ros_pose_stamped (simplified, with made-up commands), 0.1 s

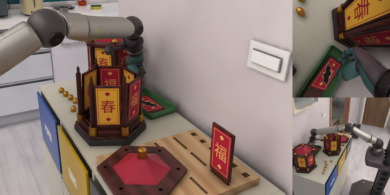R 748 169 956, 22 -43 -88, 8 90 -42, 30, tips 15 24 124, 24 68 125, 7 70 125, -10 40 66, -21 39 59. Base. Camera 155 -830 1450, 48 77 -42, 85 -52 2
pose: {position: {x: 0.7478, y: 0.1690, z: 0.9563}, orientation: {x: 0.016, y: 0.968, z: -0.220, w: 0.119}}
gripper: {position: 0.0296}
thumb: {thumb_x: 0.0155, thumb_y: 0.0245, thumb_z: 0.1240}
index: {index_x: 0.0238, index_y: 0.0685, index_z: 0.1253}
middle: {middle_x: 0.0067, middle_y: 0.0696, middle_z: 0.1252}
ring: {ring_x: -0.0098, ring_y: 0.0404, ring_z: 0.0657}
little: {little_x: -0.0215, little_y: 0.0394, little_z: 0.0594}
base: {forward: 0.0000, left: 0.0000, turn_left: 0.000}

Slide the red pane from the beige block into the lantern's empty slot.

pose: {position: {x: 0.7446, y: 0.1507, z: 0.9977}, orientation: {x: 0.054, y: 0.969, z: -0.212, w: 0.112}}
gripper: {position: 0.0336}
thumb: {thumb_x: 0.0155, thumb_y: 0.0225, thumb_z: 0.1240}
index: {index_x: 0.0238, index_y: 0.0713, index_z: 0.1253}
middle: {middle_x: 0.0068, middle_y: 0.0715, middle_z: 0.1248}
little: {little_x: -0.0214, little_y: 0.0391, little_z: 0.0590}
